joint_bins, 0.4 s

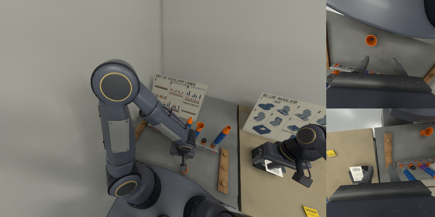R joints -13 -5 -16 117 -23 68 6, 321 -294 258, 1 0 -100, 0 100 0, 42. L joints -35 29 12 132 -35 40 88, 257 26 127, 3 1 -100, -20 98 1, 66. Torso joints 581. Base. Camera 43 31 742, 60 27 -75, 40 -92 0

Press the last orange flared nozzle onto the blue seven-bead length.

128 128 128 128 128 128 128 97 107 170 128 124 102 103 146 154 128 128 128 128
